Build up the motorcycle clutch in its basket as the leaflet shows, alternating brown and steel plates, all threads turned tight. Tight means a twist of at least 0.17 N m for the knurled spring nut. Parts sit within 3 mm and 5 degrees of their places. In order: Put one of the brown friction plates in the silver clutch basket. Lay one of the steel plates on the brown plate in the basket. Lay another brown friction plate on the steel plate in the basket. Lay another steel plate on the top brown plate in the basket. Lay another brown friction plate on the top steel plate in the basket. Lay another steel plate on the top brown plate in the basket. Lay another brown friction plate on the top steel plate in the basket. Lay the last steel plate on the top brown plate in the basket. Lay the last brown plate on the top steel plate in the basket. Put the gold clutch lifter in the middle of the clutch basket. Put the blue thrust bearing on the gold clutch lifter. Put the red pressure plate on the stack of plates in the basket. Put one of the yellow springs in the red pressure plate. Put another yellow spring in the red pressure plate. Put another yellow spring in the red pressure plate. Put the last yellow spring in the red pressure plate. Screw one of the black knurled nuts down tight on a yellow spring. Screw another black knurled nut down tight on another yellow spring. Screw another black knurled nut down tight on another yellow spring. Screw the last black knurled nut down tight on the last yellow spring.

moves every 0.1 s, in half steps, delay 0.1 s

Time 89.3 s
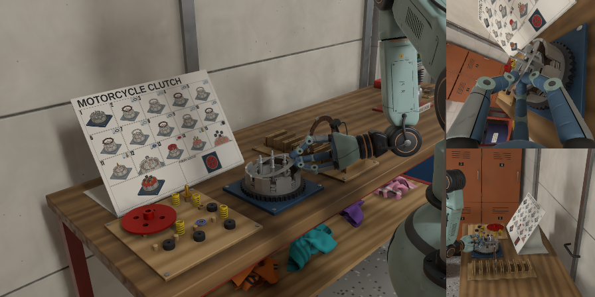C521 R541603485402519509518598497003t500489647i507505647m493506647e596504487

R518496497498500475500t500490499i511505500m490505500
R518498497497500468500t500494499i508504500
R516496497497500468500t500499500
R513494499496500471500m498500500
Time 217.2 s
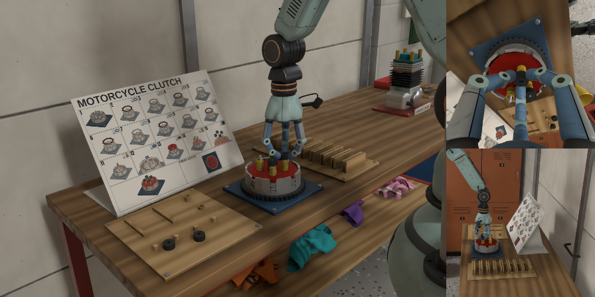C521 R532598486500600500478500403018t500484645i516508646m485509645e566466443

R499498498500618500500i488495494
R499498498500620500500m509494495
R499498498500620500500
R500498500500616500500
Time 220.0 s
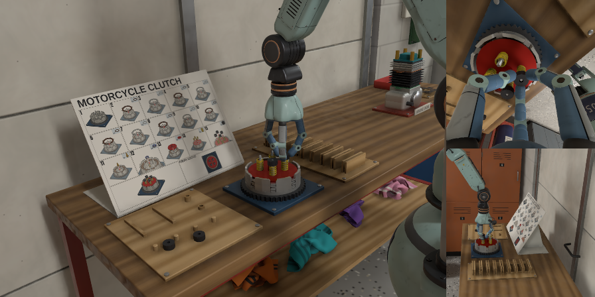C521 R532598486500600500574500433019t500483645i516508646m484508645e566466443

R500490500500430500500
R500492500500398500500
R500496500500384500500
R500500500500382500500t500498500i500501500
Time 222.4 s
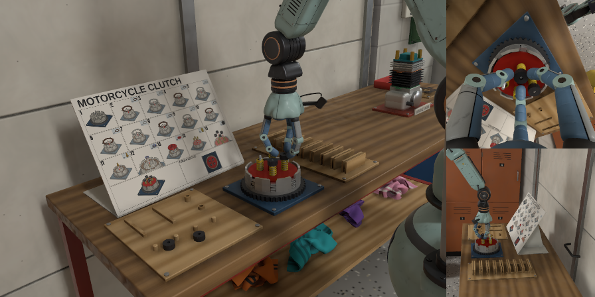C521 R532596486500600499464499407026t500479646i518510647m482511647e567466442

R500508500500384500500
R500506500500390500500
R500504500500430500500
hold
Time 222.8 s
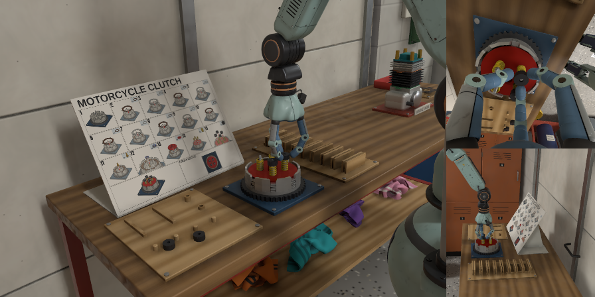C521 R532597486500600500544499410026t500479646i518510647m482511646e566466443

hold
R500500500500500500500
hold
Rt500504500i495498500m504498500
hold
Rt500504500i495497500m504498500
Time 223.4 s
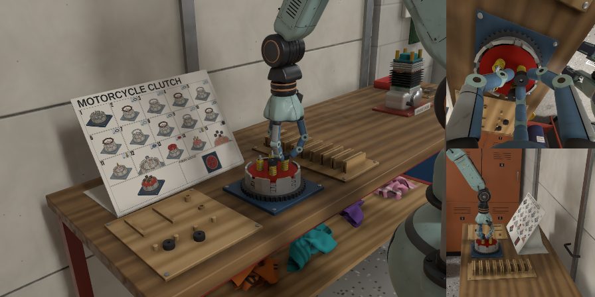C521 R532598486500600500548500412023t500481646i517510647m483510647e566466443

R499500498t500504500i500500499m500499500
R499500498t500502499i495497497m504498498
Rt500506497i489495494m509495495
Rt500509495i484492492m514492493
Rt500510495i484492492
R500498500500502500500
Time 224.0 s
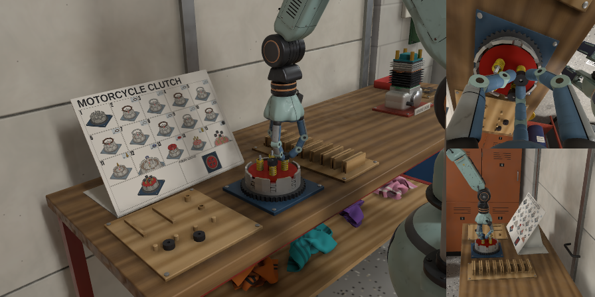C521 R533598486500600500548500412018t500483646i515508646m485508646e566466443

R500498500500514500500t500508496i486494493m512494494
R500498500501532502500t500507497i488495495m510495495
R499500498501566502500t500506497i489496495m509495495
R499500498500600500500
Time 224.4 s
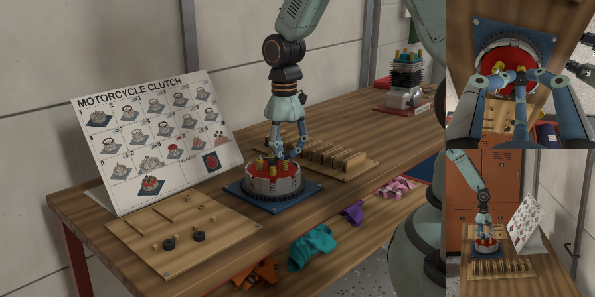C521 R533598486499600500530500405018t500483646i516508647m485509646e566466443

R500500500499616498500t500507497
R500500500500618500500t500508496i486495494m510494495
R499498498500618500500t500509496i485494493m512493494
R500498500500618500500t500510496
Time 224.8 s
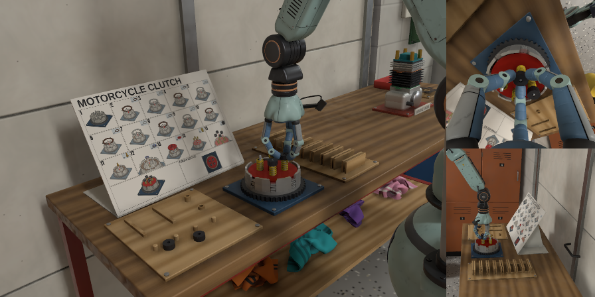C521 R533598486500600500448500415018t500483646i515508647m485508646e566466443

R498500501500618500500m513493493
R498500501500620500500
R498500501500618500500t500510495
R498500501500620500500
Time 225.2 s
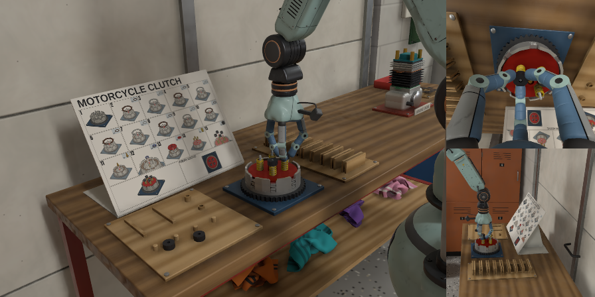C521 R533598486500600500401500488018t500483646i515507647m485508646e566466443

R500500500500618500500
R500500500500616500500
R498500501500620500500
R498500501500620500500
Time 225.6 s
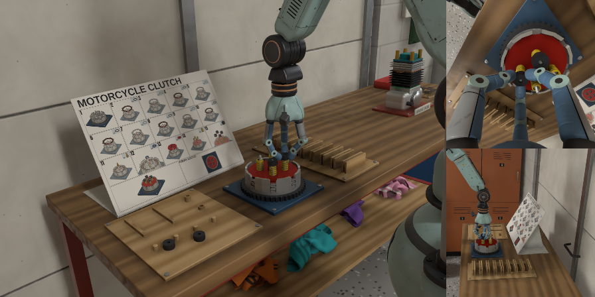C521 R533598485500600500428500569018t500483646i515507646m485508646e566466443

R500500500500620500500
R500500500500618500500
R500500500500618500500
R500500500500618500500
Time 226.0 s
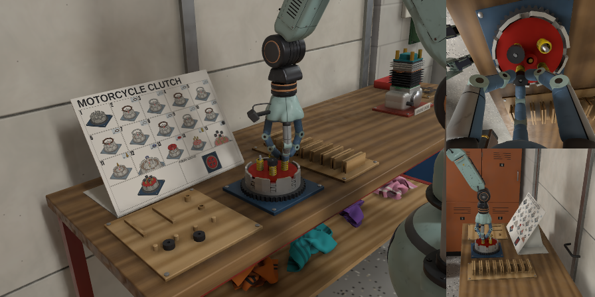C521 R533598486500600500510500599018t500483646i515508646m485508646e566466443

R500500500500618500500i485495493
R500500500500618500500
R500500500500618500500
R500500500500618500500
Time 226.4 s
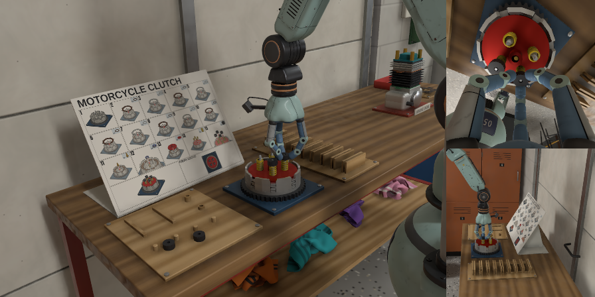C521 R532598486500600500583501555018t500483646i515508646m485508646e566466443

R500500500500620500500
R500500500500618500500
R500500500500620500500
R500500500500610500500
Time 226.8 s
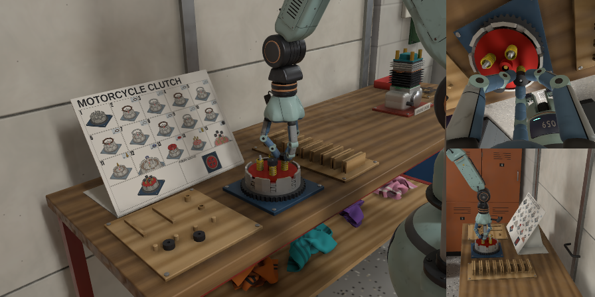C521 R533598486499600500595500469018t500484646i515508647m485508646e566466443

R499500498499570498500
hold
R499500498500504500500
hold
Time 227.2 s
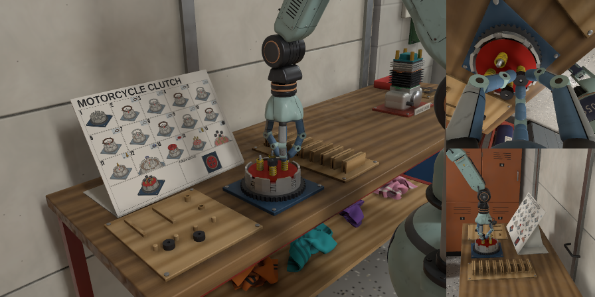C521 R533598486500600499574500433018t500483646i515508647m485508646e566467443

R499498498500496500500t500507497i488496495m510494495
R499496498500484500500t500502499i496499499m503498499
R499494498500464500500t500499500i501500500m499501500
R500492500500430500500t500498500i502501500m498502500
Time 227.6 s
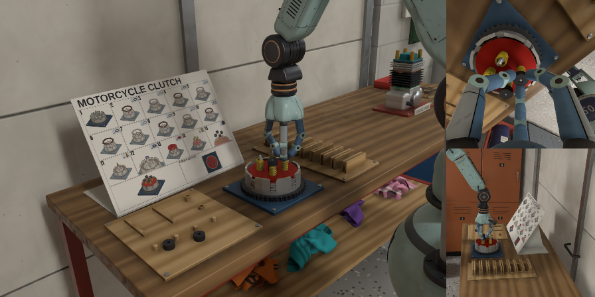C521 R533598486500600500579500439019t500482646i515509647m484508647e566466443

R500492500500398500500
R500494500500384500500
R500498500500382500500
R500500500500382500500i501501500
